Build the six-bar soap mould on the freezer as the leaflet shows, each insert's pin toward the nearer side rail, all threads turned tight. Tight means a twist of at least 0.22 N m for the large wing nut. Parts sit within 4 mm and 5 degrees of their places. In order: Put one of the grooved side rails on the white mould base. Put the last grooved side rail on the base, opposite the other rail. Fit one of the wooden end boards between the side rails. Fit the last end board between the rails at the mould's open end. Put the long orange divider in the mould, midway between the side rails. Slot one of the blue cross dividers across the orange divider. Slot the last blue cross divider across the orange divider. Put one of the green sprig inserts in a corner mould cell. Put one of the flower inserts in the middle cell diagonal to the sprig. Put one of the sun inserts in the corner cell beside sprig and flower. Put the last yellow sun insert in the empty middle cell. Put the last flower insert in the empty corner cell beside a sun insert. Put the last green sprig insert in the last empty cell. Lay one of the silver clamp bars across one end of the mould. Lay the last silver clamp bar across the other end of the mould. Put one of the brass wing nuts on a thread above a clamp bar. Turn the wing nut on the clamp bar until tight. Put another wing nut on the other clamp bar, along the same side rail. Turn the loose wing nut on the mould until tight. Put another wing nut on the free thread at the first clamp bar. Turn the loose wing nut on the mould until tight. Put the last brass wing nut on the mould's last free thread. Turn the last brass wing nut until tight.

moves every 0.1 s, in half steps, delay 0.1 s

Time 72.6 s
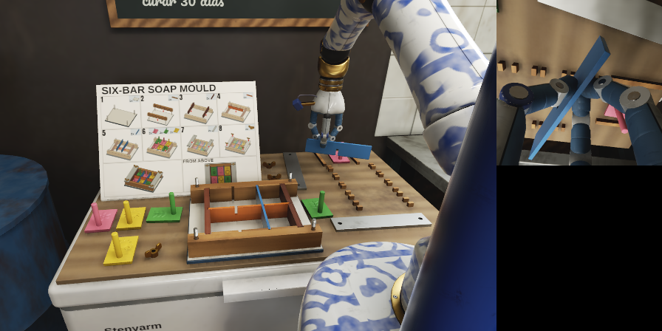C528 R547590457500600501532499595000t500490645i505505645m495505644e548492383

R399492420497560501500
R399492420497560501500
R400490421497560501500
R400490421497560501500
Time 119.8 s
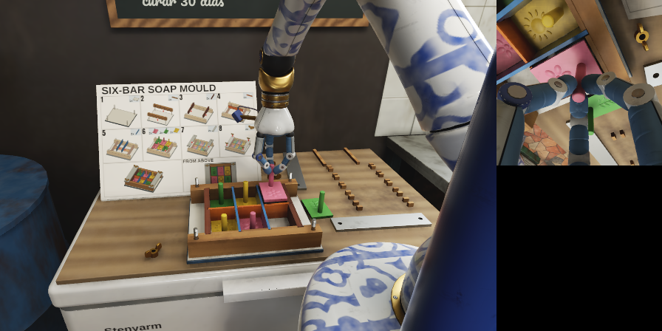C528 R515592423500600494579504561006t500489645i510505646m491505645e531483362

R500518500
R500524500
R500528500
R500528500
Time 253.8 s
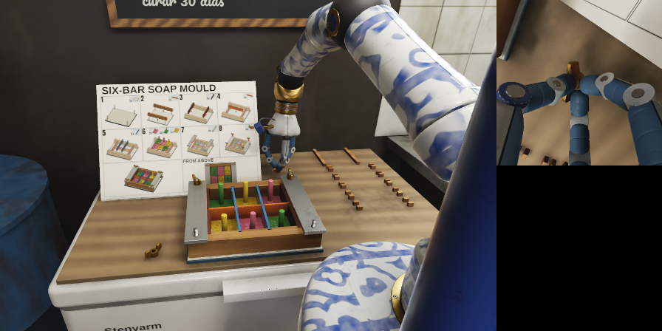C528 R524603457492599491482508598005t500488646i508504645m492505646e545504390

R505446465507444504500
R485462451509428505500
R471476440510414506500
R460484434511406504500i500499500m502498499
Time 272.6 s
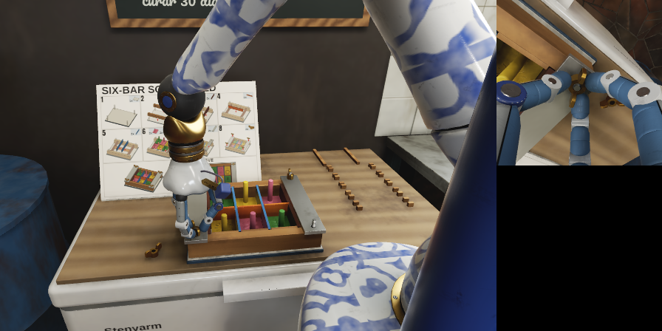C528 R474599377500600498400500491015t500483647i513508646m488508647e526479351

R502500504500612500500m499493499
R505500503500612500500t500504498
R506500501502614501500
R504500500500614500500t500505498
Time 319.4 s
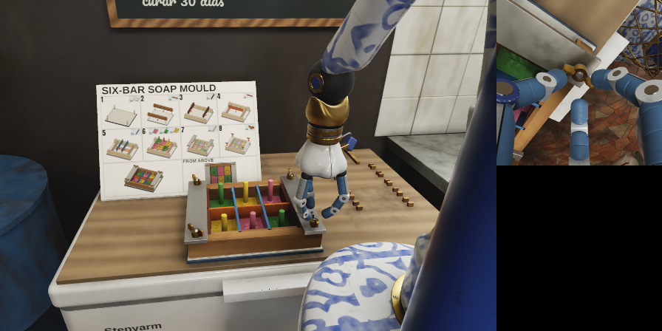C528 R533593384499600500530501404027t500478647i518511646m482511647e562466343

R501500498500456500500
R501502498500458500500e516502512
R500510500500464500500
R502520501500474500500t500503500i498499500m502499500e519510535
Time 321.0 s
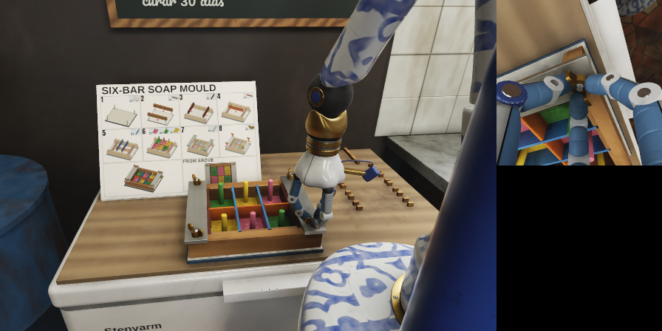C528 R533599385499600501415499447011t500486645i512509645m490506644e560468348

R503500499498618499500
R503500499500616500500t500508496i490491494m509495495
R503500499500616500500
R503500499500616500500i490492494m508495495
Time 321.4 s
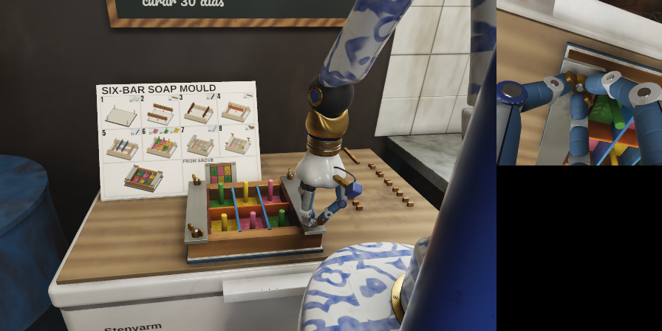C528 R534599385499600501405499530011t500486645i512508645m490506644e558468347

R504500498500616500500
R502500497500616500500
R501500498500616500500
R501500498500616500500e480500490
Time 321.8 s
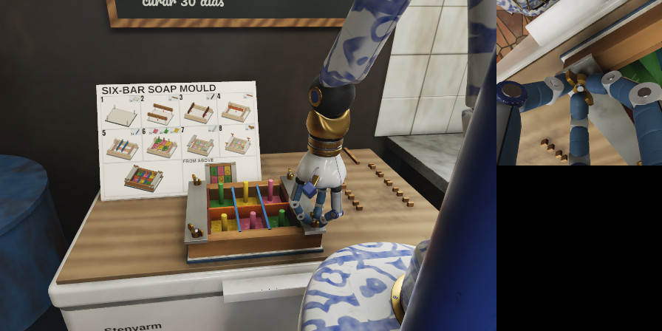C528 R534599385500600501460499592011t500486645i512508645m490506644e555467345

R501500498500618500500
R501500498500616500500
R501500498500616500500
R498500499500616500500
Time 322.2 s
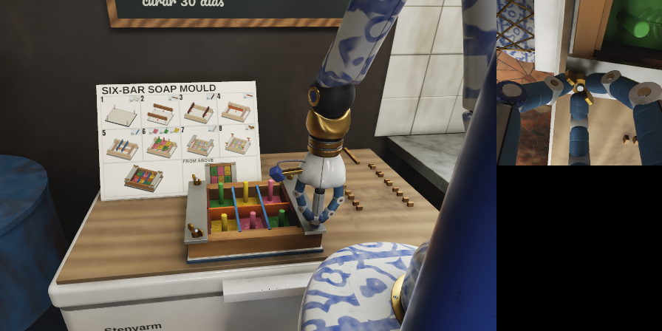C528 R534599384500600501543499590011t500486645i513508645m491505644e552467343

R498500499500618500500i488492493m507496496
R500500500502616501500
R500500500502616501500
R499500502500616500500
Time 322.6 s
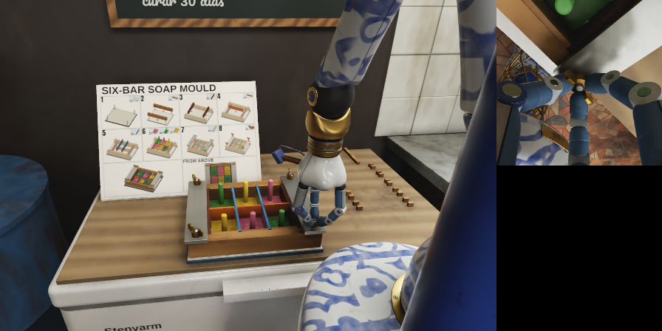C528 R534599384500600502596499526011t500485646i512507645m490505644e549468342

R499500502499616502500
R499500502500618500500t500510495i489492493m508497496
R499500502500618500500
R501500503500614500500t500508496i492494495m507498497
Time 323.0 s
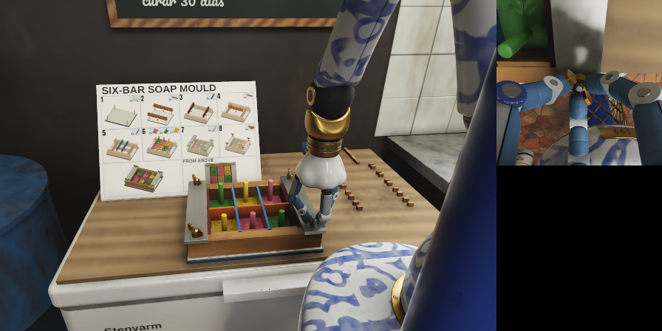C528 R534599384501600501583500444010t500485645i512508645m490505644e546468340

R501500503502600501500t500502499i497498499m502499499
R501500503500580500500t500499500i501500500m500500499e477504488
R503500502500546500500t500498500i501500500m499500500
Rt500498500i502501500m499501500
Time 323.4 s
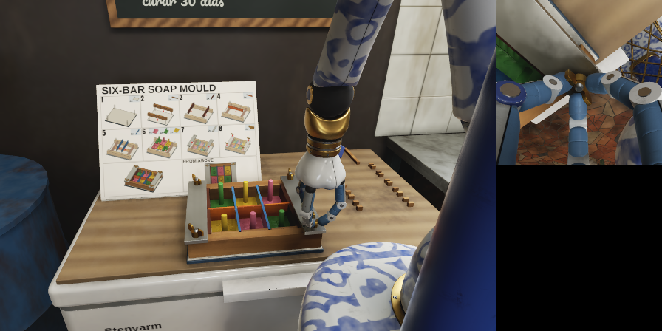C528 R534599384500600501539501408014t500484646i513509646m488505644e542469339

Rt500497500i502501500m498501500
R502500501t500497500i502501500m498502500
R502498501
R500490500t500498500
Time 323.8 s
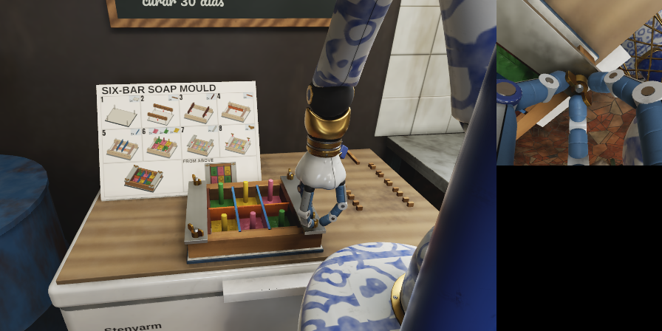C528 R534599384500600501538501407019t500481646i515510646m486507644e542469338

R500480500500498500500t500499500e506494483
R500476500500490500500e508492479
R500476500500476500500t500501500
R500484500500440500500i502500500m498502501
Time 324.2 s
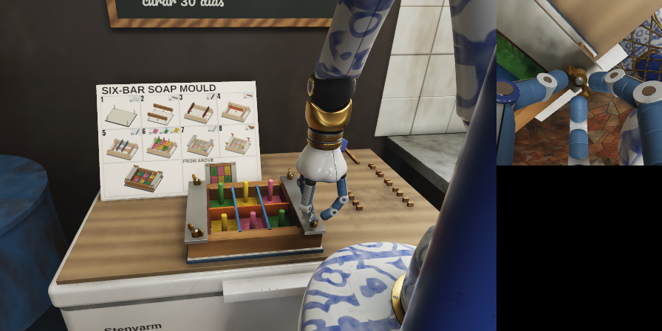C528 R534594384500600501545501411020t500480646i515510646m486507644e545467335

R503494499501406498500t500499501i502501501m497502502
R501500498501390498500i502501501m497503502
R501500498498388499500i502501501m497502501
R502500501498388499500
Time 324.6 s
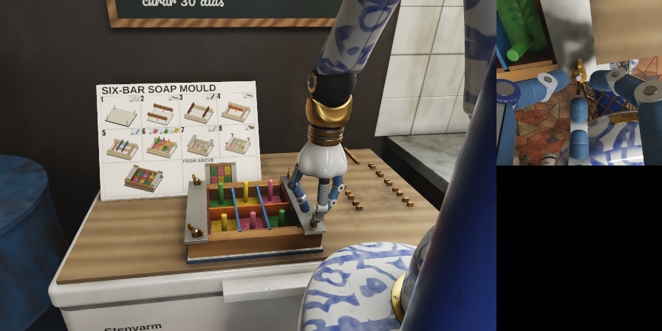C528 R534594384501600501594500465025t500479647i517511646m483510646e549466336

R502500501500388500500
R500500500500388500500
R500500500500386500500
R502500501500386500500
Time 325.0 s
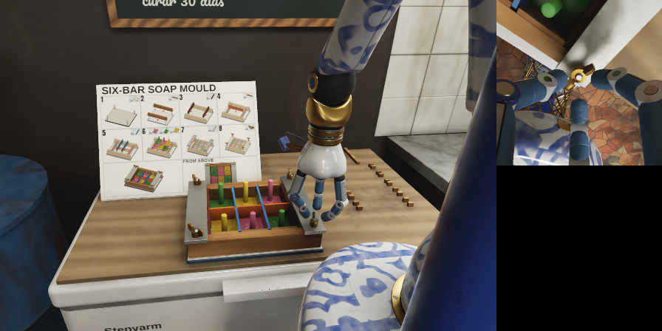C528 R534594384501600501589499546026t500479647i518511647m482510646e551466337

R502500501500388500500
R502500501500388500500
R500500500500388500500
R499498502498388499500
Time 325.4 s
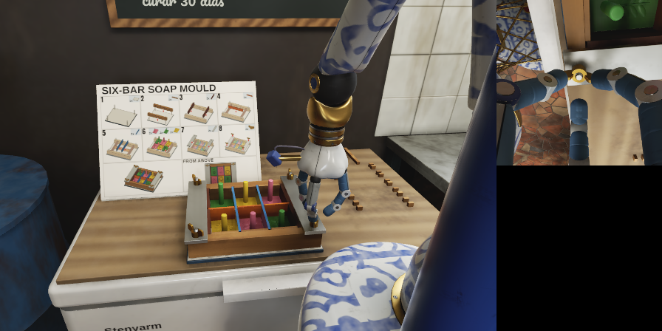C528 R534594384500600502526499597026t500479647i518511647m482510646e553466338

R499498502498388499500
R499500502500388500500
R499500502500388500500
R500500500500388500500
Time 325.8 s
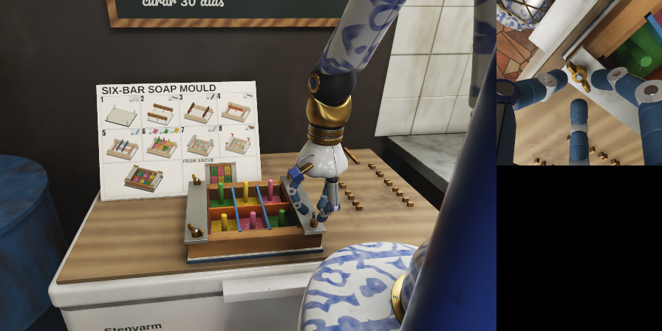C528 R534594385500600501447499585026t500479647i518511647m482510646e554466339

R500500500500388500500
R500500500500388500500
R497500501500388500500
R497498501500388500500
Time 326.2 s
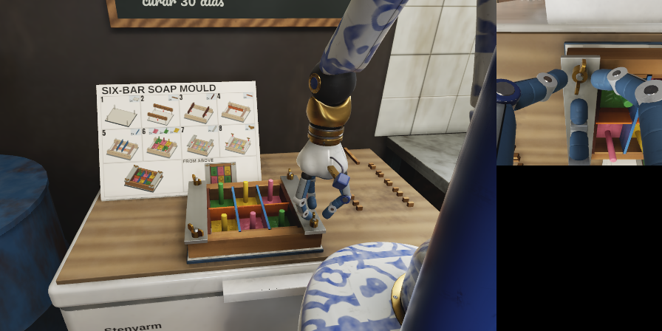C528 R534594385500600501402499518026t500479647i518511647m482510646e556466340

R498498499500388500500
R498500499500386500500
R498500499500386500500
R498500499500388500500
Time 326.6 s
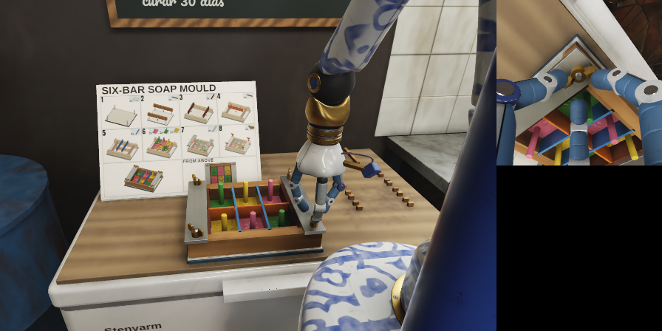C528 R533594384500600500421500439026t500479647i518511647m482510646e557466341

R499500497500388500500
R499500497500388500500
R500498500500388500500
R500498500502388501500
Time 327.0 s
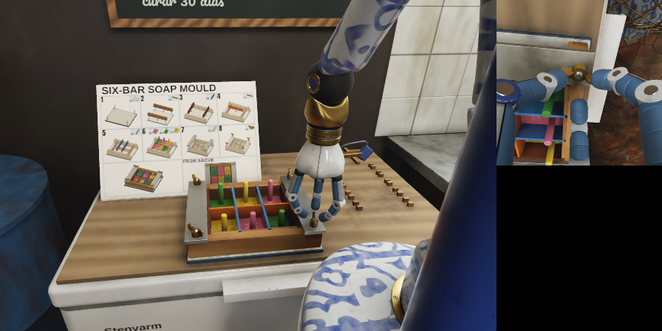C528 R533594384500600500491500400026t500479647i518511647m482510646e558466342

R501502498501394503500
R501512498500424500500
R502520501500458500500t500503500i498498500m502499500e510508530
R500524500500482500500t500505500i496497500m504498500e511508532
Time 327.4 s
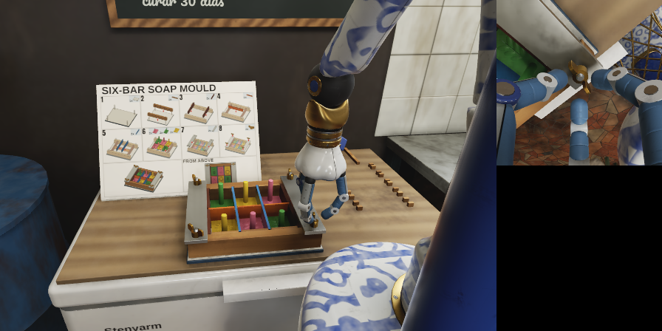C528 R533596384499600500546500411025t500480647i518511647m482510646e560467345

R502522501500500500500t500505500i496497500e506508529
R501514498500530500500t500501500i498499500m501500500e500506516
R500506500500562500500t500506497i492496496m507496496
R500500500500588500500t500510496i487493493m512493494
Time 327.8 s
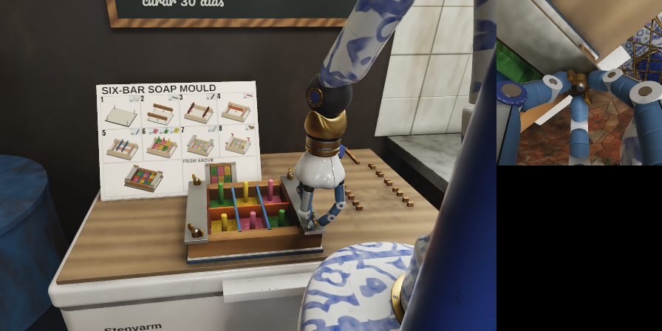C528 R533599384499600500528500404016t500484646i514508646m486508646e560468349

R499500502500606500500
R502500501500612500500t500511495i485491492m510494495
R502500501500612500500t500510495i486491492
R502500501500614500500t500508496i489493494m506497497
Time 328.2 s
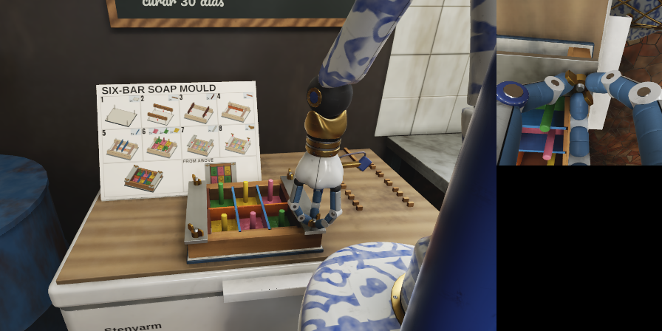C528 R533599384499600500451500413011t500486646i512508646m490505644e558468347

R502500501498614499500t500507497i491494495m505498498
R502500501498614499500t500506497i493494496m503499499
R503500499500614500500t500505498
R503500499500614500500t500504498i494495497m502500499
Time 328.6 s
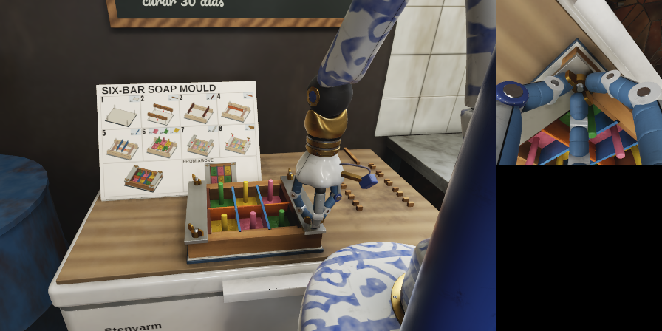C528 R533599385499600501402500478012t500486646i513508646m490506644e555468346

R503500499500614500500i495496497
R501500498500612500500t500503498m501500499
R501500498500612500500i495496497
R501500498500614500500t500504498i494495497m503499499e482500491
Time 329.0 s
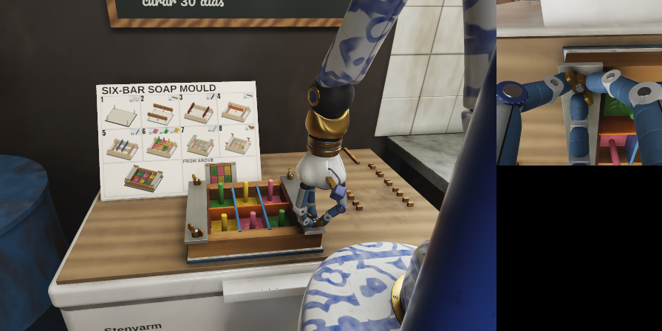C528 R534599385500600501418499557013t500485646i513508646m489506644e553468345

R501500498500614500500t500507497i491493495m506498498
R501500498500614500500t500509496i488491493m508496496
R500500500500614500500
R498500499500614500500i489492494m506497497
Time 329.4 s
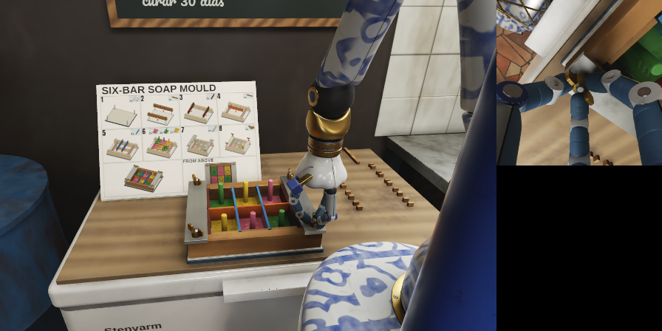C528 R534599385500600501488499599011t500486646i513508646m491506644e550468343

R498500499500614500500t500507496i490493494
R498500499499612502500t500507497i491493495m505498498
R498500499499614502500t500506497m504498498
R498500499500614500500e478504487
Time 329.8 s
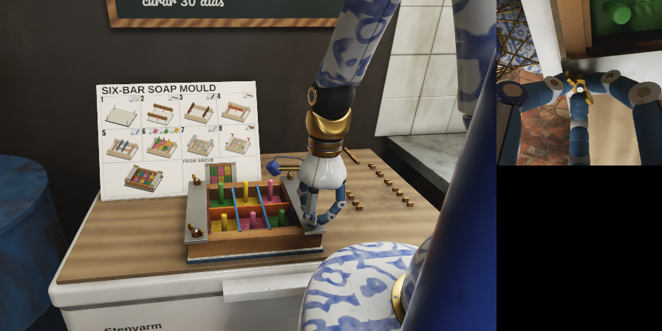C528 R534599384500600501566500575011t500485646i513508646m490506644e547468342

R497500501500614500500i492494495
R497500501500614500500m504499498
R497500501500614500500
R497500501500612500500t500507497i491493495m505498498
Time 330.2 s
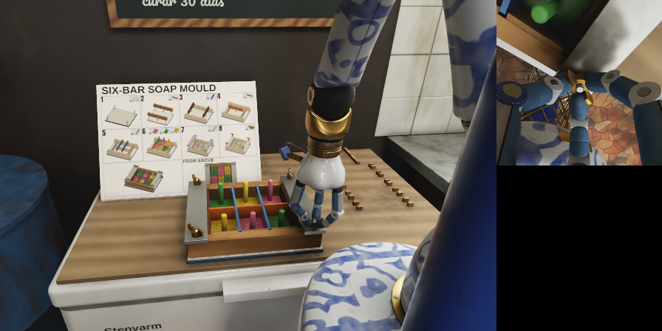C528 R534599384500600501600500501012t500486646i513508646m490506644e542469339

R499500502500612500500i490492494m506497497
R499500502500614500500t500508497m507497497e467508485
R499500502500612500500t500506498i492494496m505498498
R499500502500596500500t500502499i497498499m502500499e459512482
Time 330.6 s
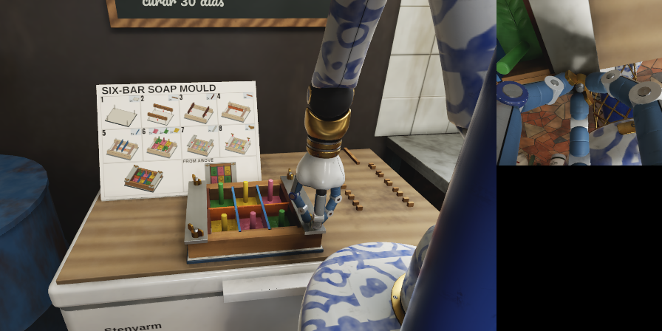C528 R534599384500600501569501427011t500486646i513508646m490506644e536470336

R501500503500576500500t500499500i500501500m499500500
R501502503501544498500t500499500i501501500m498501500
R502502501500516500500t500498500i501501500m498501500
Rt500497500i502501500m498501500
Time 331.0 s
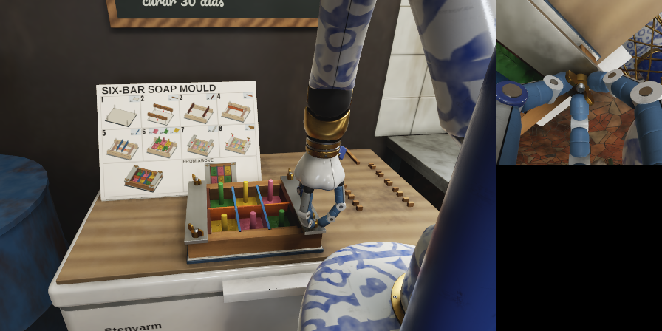C528 R534599384501600501538501407015t500485646i515509646m489507644e531472334

Rt500496499i503501499m497501500
Rt500496499m498501500
R500498500t500497500i501500500
R500488500
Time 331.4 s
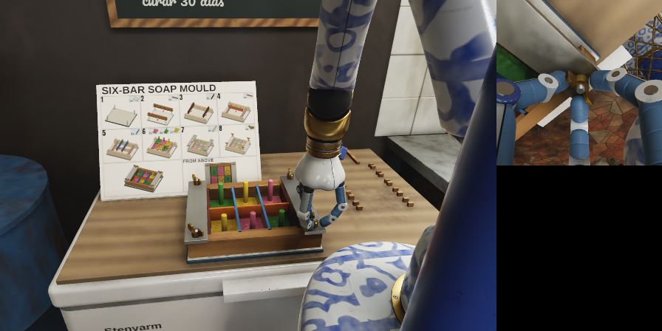C528 R534599384500600501538501407021t500480645i517510646m486508644e531472334

R500478500500498500500
R503474499501490498500m498501501
R503476499501476498500i501500501m497502502
R501486498500440500500t500499501m496502502
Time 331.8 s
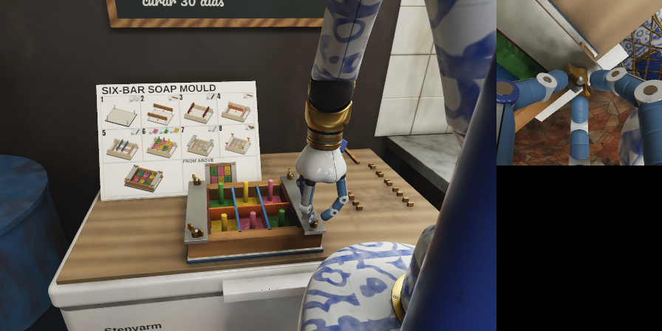C528 R534595384501600502546501411023t500479646i517510646m485509645e536469331

R500496500500406500500
R502500501501390498500
R503500499501388498500
R501498498500388500500
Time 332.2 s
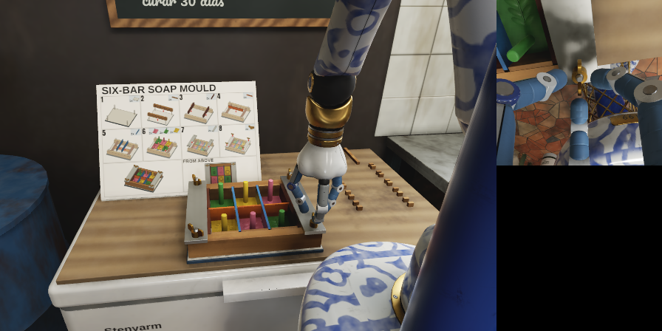C528 R534594384501600502594500466026t500478647i518510647m482510646e543467334

R502498501498386499500
R502500501498386499500
R500500500500386500500
R500500500500388500500
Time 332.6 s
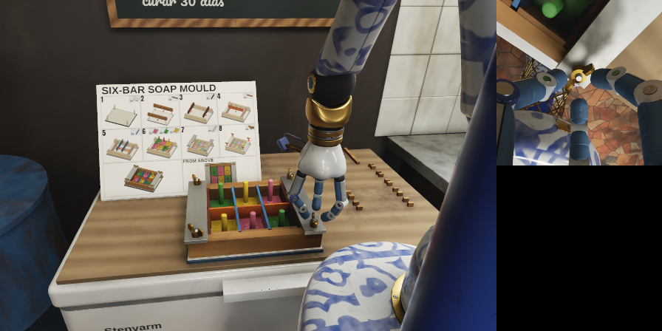C528 R534594384501600501593499538026t500478647i518510647m482510646e546467336

R502500501500388500500i500501500
R501500503500386500500
R502500501500386500500
R500498500500388500500
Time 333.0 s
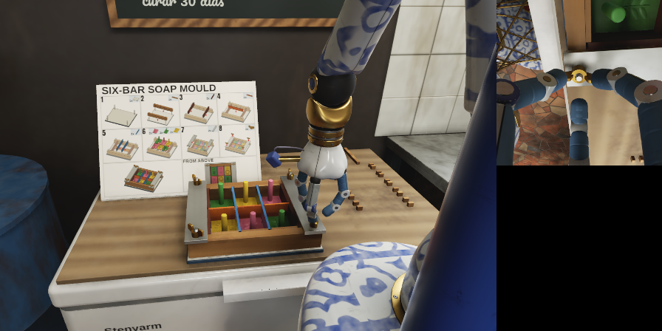C528 R534594385500600502524498597026t500478647i518511647m482510646e550466337

R500498500500388500500
R499500502498386499500
R499500502498386499500
R499500502500386500500
